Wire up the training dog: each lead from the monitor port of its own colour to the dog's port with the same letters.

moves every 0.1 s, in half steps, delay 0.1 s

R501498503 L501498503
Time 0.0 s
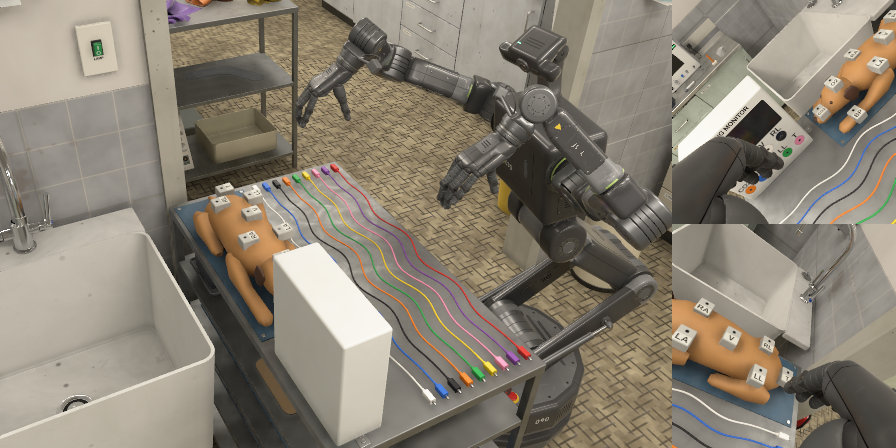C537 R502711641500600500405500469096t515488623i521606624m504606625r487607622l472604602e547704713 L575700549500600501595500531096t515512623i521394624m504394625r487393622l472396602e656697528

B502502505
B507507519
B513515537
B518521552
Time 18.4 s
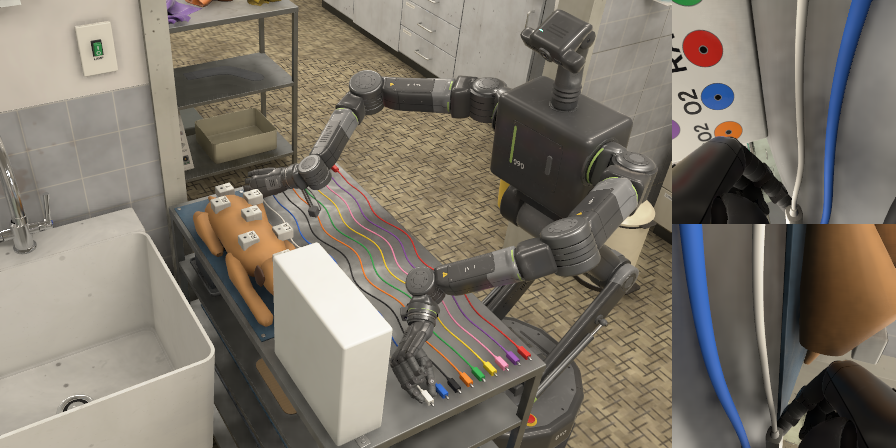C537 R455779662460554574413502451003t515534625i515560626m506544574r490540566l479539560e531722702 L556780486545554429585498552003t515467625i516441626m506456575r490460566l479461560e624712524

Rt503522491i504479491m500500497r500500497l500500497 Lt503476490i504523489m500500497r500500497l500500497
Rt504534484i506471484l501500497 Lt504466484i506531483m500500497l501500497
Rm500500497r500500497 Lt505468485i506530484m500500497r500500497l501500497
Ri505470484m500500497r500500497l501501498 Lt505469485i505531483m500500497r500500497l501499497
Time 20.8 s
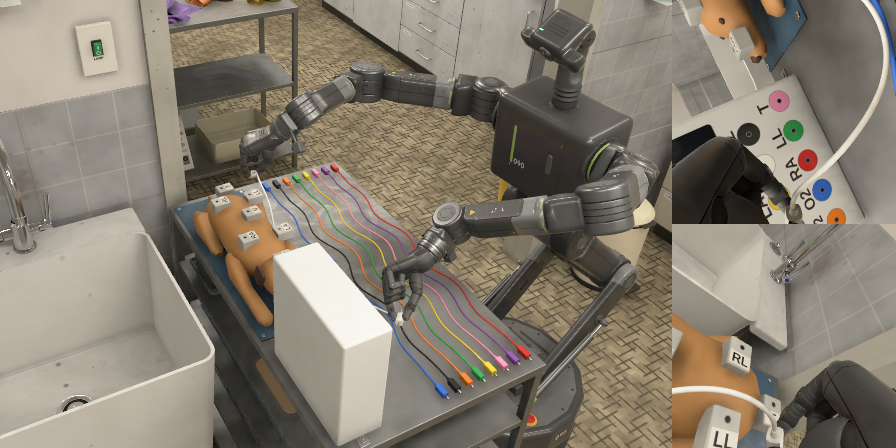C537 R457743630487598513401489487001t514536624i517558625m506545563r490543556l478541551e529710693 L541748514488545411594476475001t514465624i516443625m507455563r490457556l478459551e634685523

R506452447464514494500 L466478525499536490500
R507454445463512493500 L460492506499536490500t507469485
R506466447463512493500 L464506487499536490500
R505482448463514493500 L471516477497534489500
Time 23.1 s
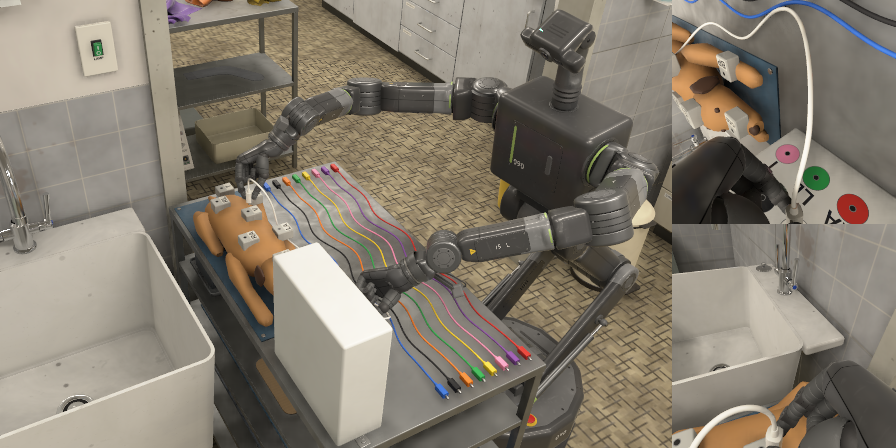C537 R458743604494584446402504518001t516536624i517558625m506545563r490543556l478541551e529719690 L522753508441549436548458423001t516465624i516443625m507455563r490457556l478459551e634693520

R501506482498498504500 L491496491501506498500
R500508487 L490498492
R503508495499500502500 L492498493
R503510499 L493496496501502498500
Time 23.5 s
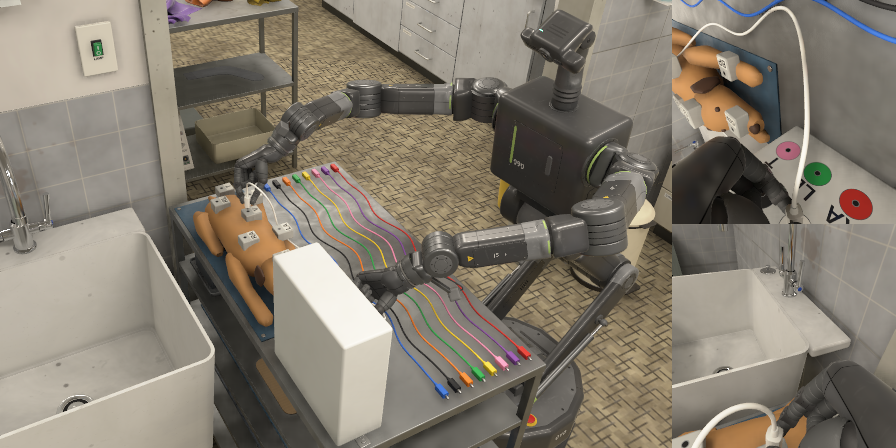C537 R457745601493583445401503517001t516536624i517558625m506545563r490543556l478541551e529720688 L519753507439550438545457421001t516465624i516443625m507455563r490457556l478459551e632697520

R503510499501500503500 L496496495501504498500
R503510499502500505500 Lt502469485
R505510498501500507500
R505508498502500505500
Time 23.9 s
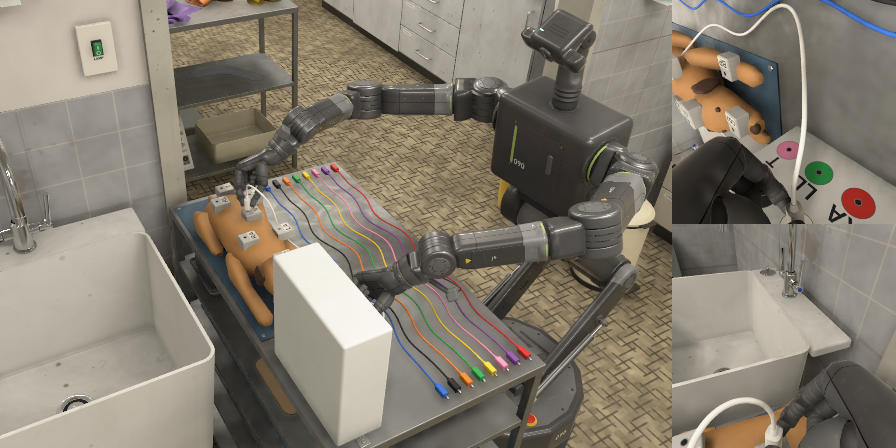C537 R457746601490583446401500517001t517536624i517558625m506545563r490543556l478541551e529721689 L518752506439551440543457420001t518465624i516443625m507455563r490457556l478459551e632699520

hold
hold
R501508498502500496500 L498498495500504500500
R501510498503500495500 L498498492500508500500
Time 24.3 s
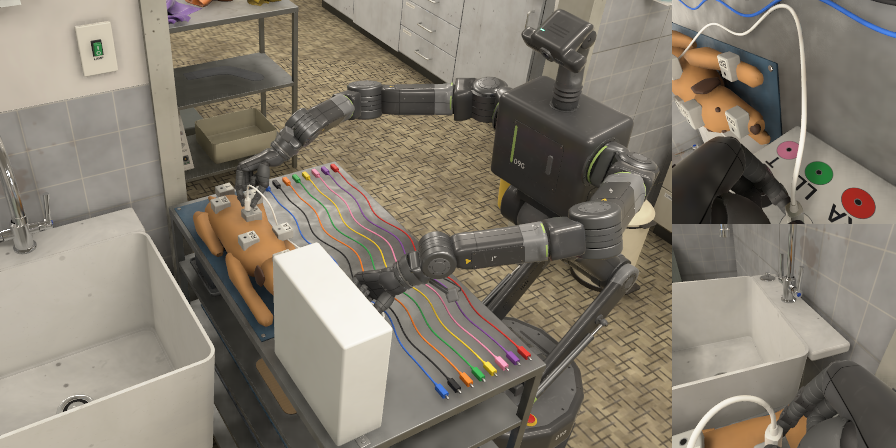C537 R458746601489583446401498517001t517536624i517558625m506545563r490543556l478541551e529721689 L518752506439551440543457420001t518465624i516443625m507455563r490457556l478459551e631700520

R502518496505500496500 L495498488501512498500
R503526495506500501500 L490496485501512498500t500469486
R505534496507500504500 L488496484501512498500
R505536496510500503500t501531485 L487498486501510498500
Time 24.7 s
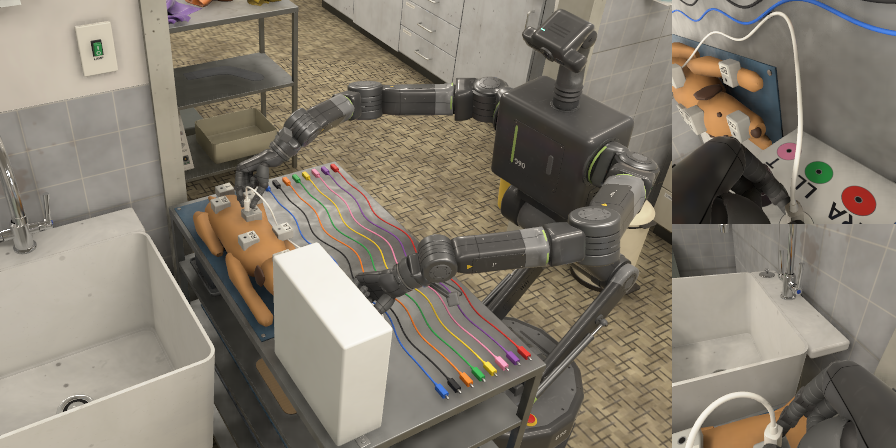C537 R457747601488584447402497517001t519536624i517558625m506545563r490543556l478541551e529722688 L518752505435552445536458417001t518464624i516443625m507455563r490457556l478459551e630704520

R503538495514500499500 L489500487498508504500
R501536489517500498500 L489502487496508507500
R502536492508498502500 L490500485499508502500
R505528496496498507500 L488496484505506491500t499471486i507533482
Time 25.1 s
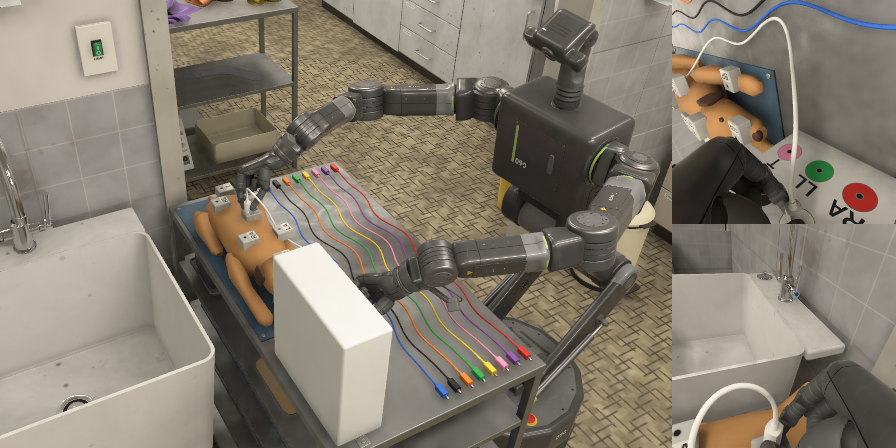C537 R458749601486587453402494517000t521537623i516559625m506545563r490543556l478541551e529721687 L517752505431551449531458415000t518464624i516442625m507455563r490457556l478459551e630707520

R501530498487498502500 L485494490507496488500
R498528499488500493500 L486494492502486492500t501471486i507533483
R496528498499500486500 L486498492496486503500
R497526494510500485500 L489500492494494511500e512492495
